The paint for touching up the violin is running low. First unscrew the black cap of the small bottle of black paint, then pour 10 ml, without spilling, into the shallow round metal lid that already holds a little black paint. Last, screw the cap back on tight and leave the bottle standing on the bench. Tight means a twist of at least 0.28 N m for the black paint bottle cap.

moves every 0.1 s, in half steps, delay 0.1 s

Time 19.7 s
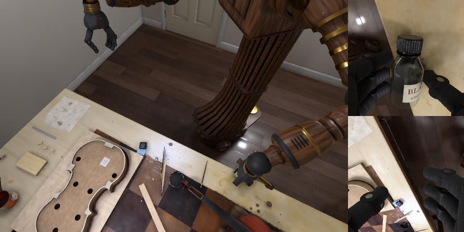C559 R427636420498598479572516567045t500468644i523531646m500530646r477531646e500604470 L578706300510599509427514433039t500530645i523475647m500473647r477473647e639605328

Li500505500r500499500
Li500505500
Lt500493498i500503499m500505499r500503500
Lt500480494i500508497m500511497r500509498
Lt500470488i500514495m500517495r500515496
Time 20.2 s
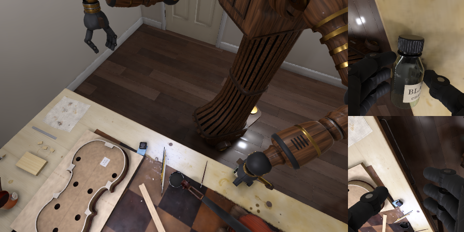C559 R427636420498598479572516567045t500468644i523531646m500531646r477531646e500604470 L578706300510599509427514433039t500530645i523479647m500473647r477472647e639605328

Lt500469487i500516494m500518494r500516495
Lt500470487i500517494m500520494r500517495
Li500518494
hold
hold
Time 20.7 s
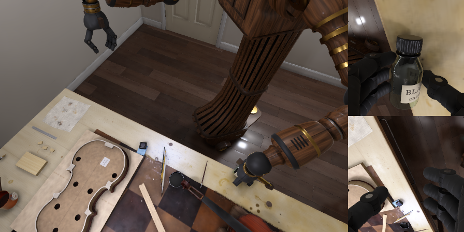C559 R426636419498598479572516567045t500468644i523531646m500531646r477531646e500604470 L578706300510599509427514433035t500527644i523479647m500474647r477474646e639605328

R503498501
hold
L500498500
hold
hold
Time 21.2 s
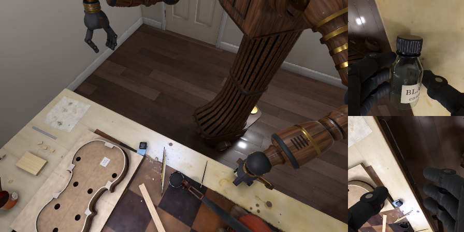C559 R427636420498598479572516567045t500468644i523531646m500531646r477531646e500604470 L578706301510599509427514433035t500527644i523479647m500474647r477474646e638605328

hold
hold
hold
hold
L496490501502498499500
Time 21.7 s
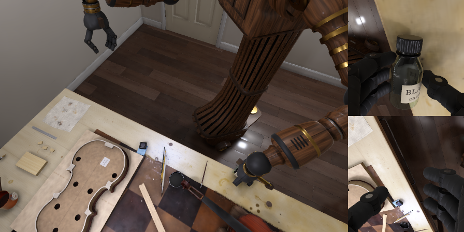C559 R427636419498598479572516567045t500468644i523531646m500531646r477531646e500604470 L578706300510599509427514433035t500527644i523479647m500474647r477474646e638605328

L490480503502494499500
L484470507506486498500
L477464514510476497500
L466460519511466494500
L459460528515460493500
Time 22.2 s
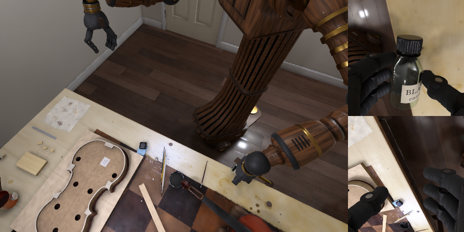C559 R427636420498598479572516567045t500468644i523531646m500531646r477531646e500604470 L575700302510598514435517426035t500527644i523479647m500474647r477474646e637602326

R500500500 L452462534519456494500
L449464538521456493500
L447466543522456495500
L444468548523458494500
L439472551525458494500
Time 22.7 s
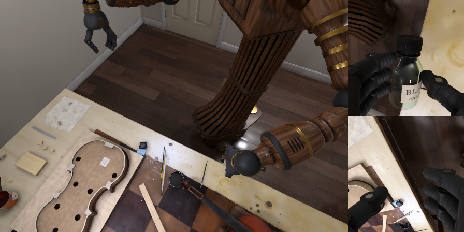C559 R426636420498598479572516567045t500468644i523531646m500530646r477531646e500604470 L561690312506594534470535411035t500527644i523479647m500474647r477474646e631608327

R503498501 L436474555525460494500
L434476557525462494500
L427480561526462496500
L422482563526464496500
L422484565527466493500
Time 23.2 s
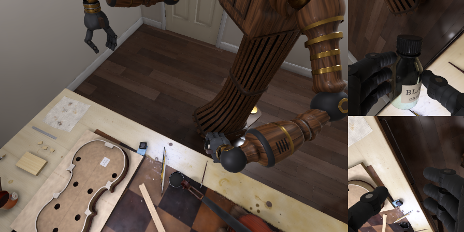C559 R427636419498598479572516567045t500468644i523531646m500531646r477531646e500604470 L543684328494583556506556418035t500527644i523479647m500474647r477474646e623620332

L422486565527466493500
L422486565527466493500t500471489i500518493r500517495
L422488565527466493500
L422488565527468493500
L422488565527468493500
